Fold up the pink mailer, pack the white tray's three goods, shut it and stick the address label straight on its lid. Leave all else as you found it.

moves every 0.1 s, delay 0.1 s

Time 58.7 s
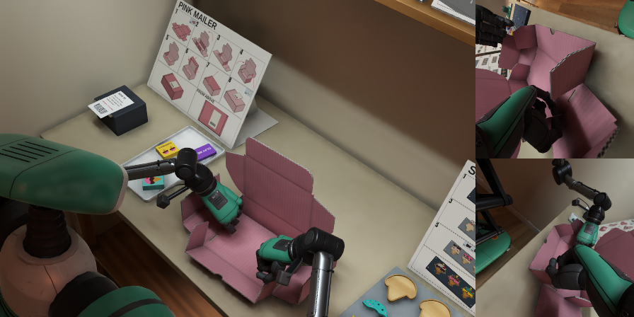C543 R519791469497600502424497565000t534565602i520543563m505540564r490538559l478537555e522758376 L494807528519588543433479572000t517465607i521449607m507454562r490457556l478458551e389771521

hold
hold
hold
R501505500
R503510500
R505510503
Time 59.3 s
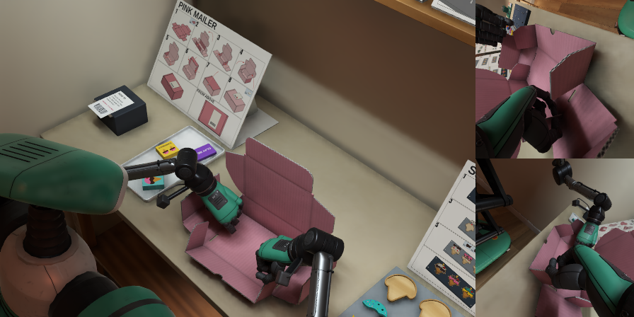C543 R519792469497600502424497565000t534565602i520543563m505540564r490538559l478537555e522759376 L494807528519588543433479572000t517465607i521449607m507454562r490457556l478458551e389771521

R507507507500501501500
R508504511498501502500
R510503512497500502500
R511505513497499502500 L499504499
R512507512497500502500t499498502
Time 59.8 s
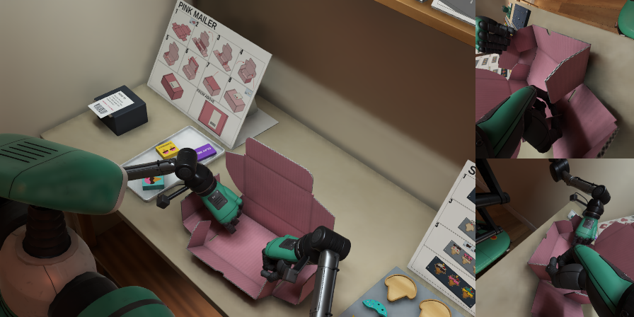C543 R522794473495600500425496566000t535567600i520543563m505540564r490538559l478537555e522759382 L494807528519588543433479572000t517465607i521449607m507454563r490457556l478458551e389771521

R512508512496500502500
R511509510496500502500t499496504i500499501
R507508506
Rt499495505
Rt499495506
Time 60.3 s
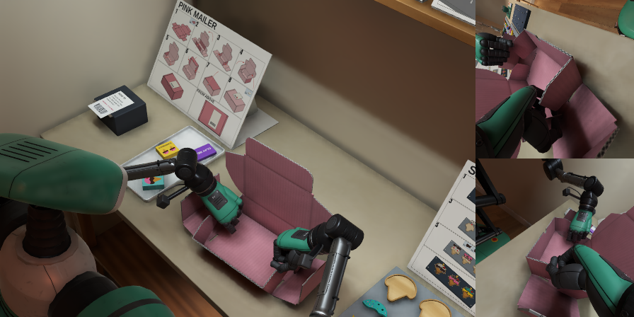C543 R528795479490599495425496566000t535568599i520542563m505540564r490538559l478537555e522758392 L494807528519588543433480572000t517465607i521449607m507454562r490457556l478458551e389771521

R500506499
R501507500499500500500t499494507
R505511505497500503500
R508515510495500507500t498494507
R508518511494500509500t498493507
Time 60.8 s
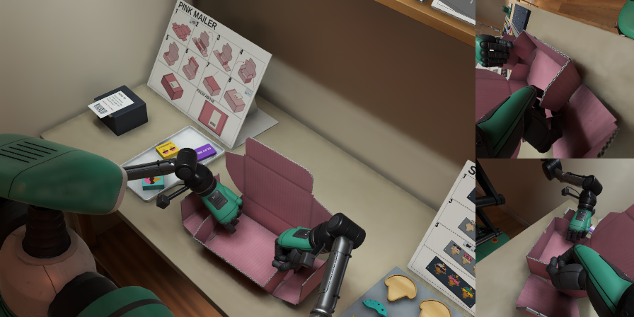C543 R529795480488599493425495566000t534567600i520542563m505540564r490538559l478537555e522758395 L494807528519588543433479572000t517465607i521449607m507454563r490457556l478458551e389771521

R508520510495501509500
R506521507496501509500t499493508
R504521503496501508500t500492508
R503519500496500506500
R503523498495500505500
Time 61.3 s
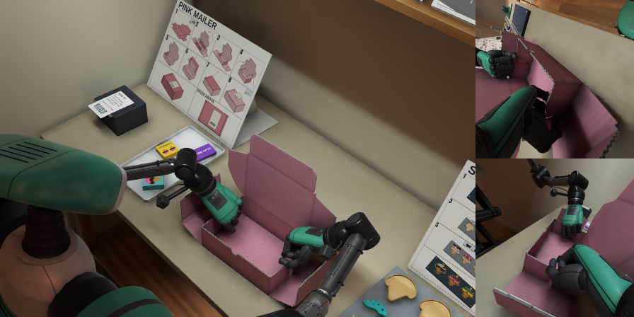C543 R531800485470595487427486567000t534564603i520542564m505540564r490538557l478537554e518754411 L493807528519588543433479572000t517465607i521450607m507454563r490457556l478458551e389771521

R503524497494500504500
Rt500496504
R504504503500500501500t499496503r500499504 L504503503
Rt499496503
Rt499497502r500500503 L503503502
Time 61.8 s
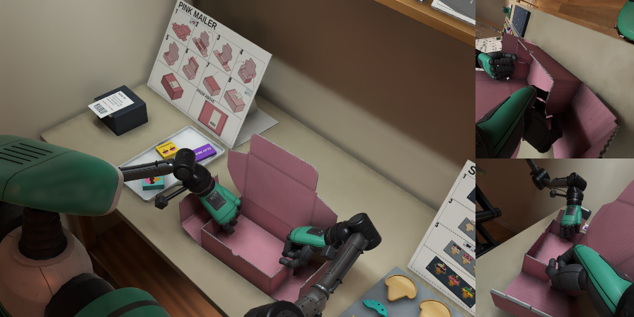C543 R531800485470595489427485566000t534564604i520542564m505540564r490538557l478537554e518754412 L493807527519588543434480572000t517465607i521450607m507454562r490457556l478458551e389771521

Rt500498501r500500501 L500503501500500500500
R499504498497500501500t500499501
Rt500500501 L500503500
Rt500500501
Rr499501501
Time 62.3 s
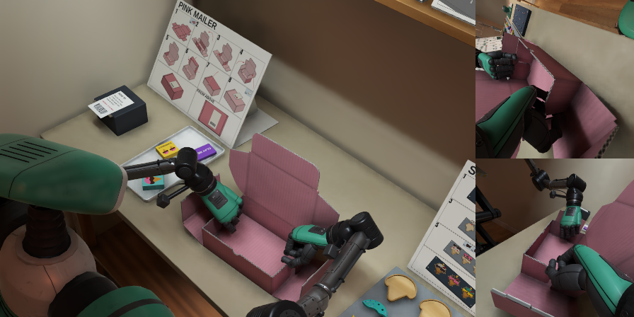C543 R532800486469594488427484566000t534564603i520542564m505540564r490537559l478537554e518753413 L494807528519588543433480572000t517465606i521450607m507454563r490457556l478458551e389771521

R499505498t499500500 B500498502
R498505497498501501500 L500503499500501501500 B501495505
R497505496499502501500 L499503498500502501500 B502492508
R496505495499503501500t500500501 L499503498500503500500 B504490510
R496505493499503501500t500500501r500499500 L499503498500503500500 B504489512
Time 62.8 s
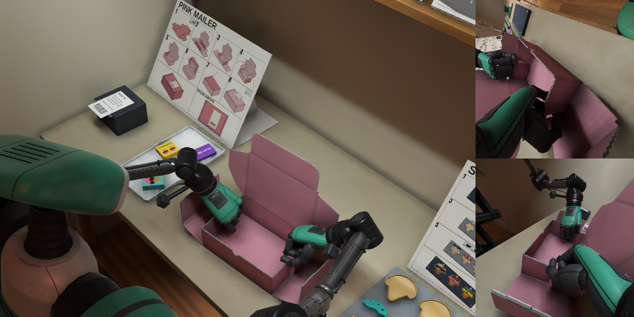C543 R532800486468594488427484566000t534565602i520542564m505540564r490538559l478537554e520754411 L494807528519588543433480572000t517465607i521450607m507454563r490457556l478458551e389771520

R496505493499503501500 L499503498500503501500 B505488514
R495505493499503501500t500499500r501499500 L499503498500503501500 B505487515
R495505493499503501500 L499503498500503501500 B505486515
R495505493499503500500 L499503498500503500500 B504486514
R496504493498503500500 L499503498500503500500 B504487513
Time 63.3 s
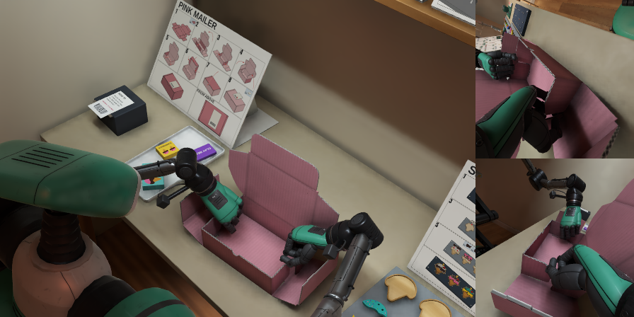C543 R532800486468594488427484566000t535565601i520542564m505540564r490538559l478537554e529759405 L494807528519588543433479571000t517465607i521450607m507454563r490457556l478458551e389770514

R496504494498503501500 L499503498500503501500 B504489512
R497505495t500499502 L499503499500503501500 B504491510
R498505496499502501500 L500503499 B503494507
Rt499499502 B501496504
Rr499500500
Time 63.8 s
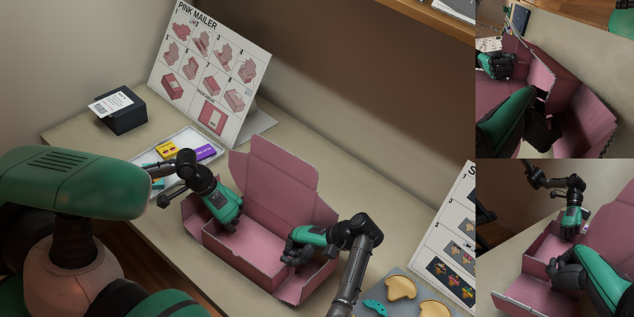C543 R532800486468594488427484566000t535566601i520542564m505540564r491537559l478537554e534761403 L494807528519588543433479572000t517465607i521450607m507454563r490457556l478458551e390770512

L500503500
hold
hold
R502504501499500503500r500501500 L502500501
R503507501498499505500
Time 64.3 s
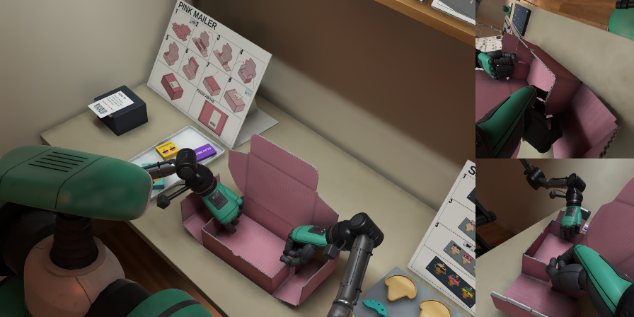C543 R532800486468594487427484566000t534565602i520542564m505540564r490537558l478537554e534761403 L494807528519588543433479571000t517465607i521450607m507454563r490457556l478458551e390770512

R503510500496499507500r500500501
R502513499494500507500 L502502500
R501514498
Rr500500503
R501515498495500503500
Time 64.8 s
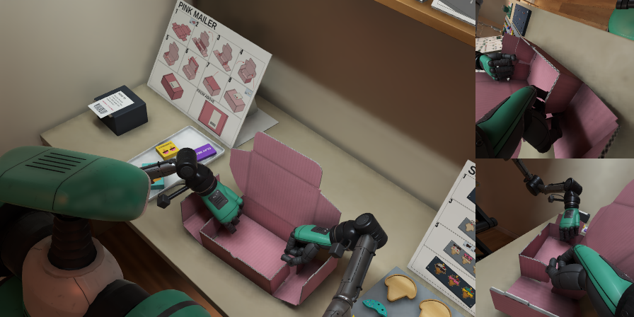C543 R532799486462591486427480565000t534565602i520542564m505540564r490538557l478537554e533760407 L494807528519588543433479572000t517465607i521449607m507454563r490457556l478458551e391770512

Rr500500504
hold
Rr500499504l500500501
Rr500499504
R502514498495501502500
R502511498499501496500r500500504 Lt503482488i500508496
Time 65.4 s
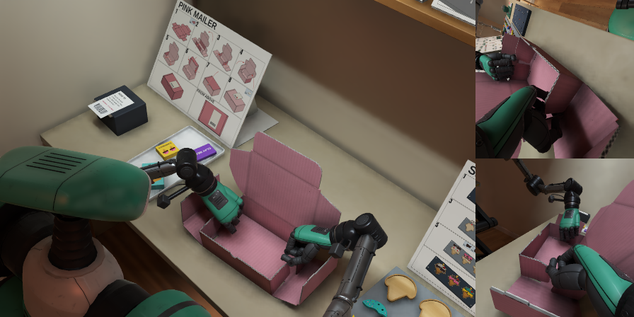C543 R532799486462592486427480565000t534565602i520542564m505540564r490538557l478537554e533760407 L494807528519588543433479571000t517465607i521449607m507454563r490457556l478458551e391770512

R501507498503501490500l500500501
R498500494504501489500r499500504
R494494490503501489500
R490490486503501489500t500498503r500500499l500500499
R488490484503500490500
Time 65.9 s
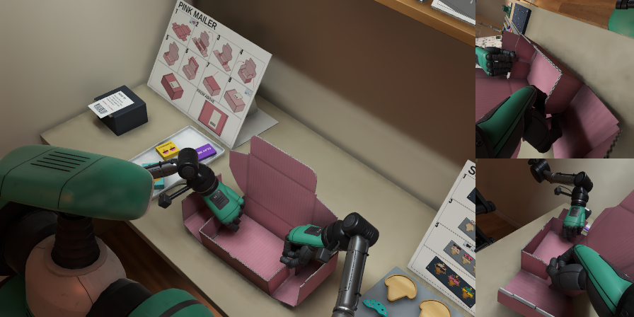C543 R532798484481598494425490566000t534566601i520542564m505540564r490537562l478537555e536762397 L494807528519588543433479572000t517464606i519450607m507454562r490457556l478458551e391770512

R487492483503500492500r500500498
R487494483503500493500r500500498
R487494483503500494500t501498502
R488494484503500495500
R488494485503500497500
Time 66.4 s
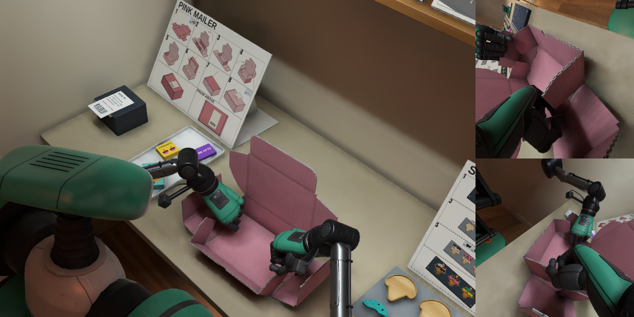C543 R526792475495600500425496566000t535564604i520542564m505540564r490537559l478537554e538761383 L494807528519588543433479572000t517464606i519450607m507454563r490457556l478458551e391770512

R489495487t500501499e502495482
R493497492t500501498
R497499497500500500500
hold
hold
